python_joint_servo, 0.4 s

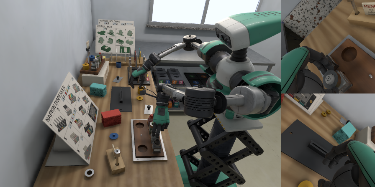R joints 84 85 -89 123 54 -53 50, 479 -318 110, 0 0 -100, 100 -1 0, 30, tips 15 24 124, 24 69 126, 6 69 125, -10 40 66, -22 39 59. L joints 107 20 -115 109 83 -102 168, 408 93 85, 1 -1 -100, -18 -98 1, 31, tips 15 -21 124, 24 -68 126, 6 -68 125, -10 -42 56, -22 -42 51. Torso joints 238. Base. Camera 587 791 751, -11 -84 -53, -99 8 7
right.servo_j([1.471, 1.482, -1.550, 2.140, 0.950, -0.932, 0.880])
right.gripper.move(0.030)
right.move_thumb(0.015, 0.024, 0.124)
right.move_index(0.024, 0.069, 0.126)
right.move_middle(0.006, 0.069, 0.125)
right.move_ring(-0.010, 0.040, 0.066)
right.move_little(-0.022, 0.039, 0.059)
left.servo_j([1.870, 0.346, -2.006, 1.910, 1.457, -1.785, 2.934])
left.gripper.move(0.031)
left.move_thumb(0.015, -0.021, 0.124)
left.move_index(0.024, -0.068, 0.126)
left.move_middle(0.006, -0.068, 0.125)
left.move_ring(-0.010, -0.042, 0.056)
left.move_little(-0.022, -0.042, 0.051)
torso.move(0.238)
base.move(0.000, 0.000, 0.000)

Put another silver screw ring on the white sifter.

right.servo_j([1.475, 1.484, -1.547, 2.143, 0.954, -0.936, 0.878])
right.move_little(-0.021, 0.039, 0.059)
left.servo_j([1.954, 0.416, -2.087, 2.102, 1.218, -1.641, 2.617])
left.gripper.move(0.016)
left.move_thumb(0.017, -0.040, 0.119)
left.move_index(0.023, -0.058, 0.123)
left.move_middle(0.006, -0.060, 0.123)
torso.move(0.236)
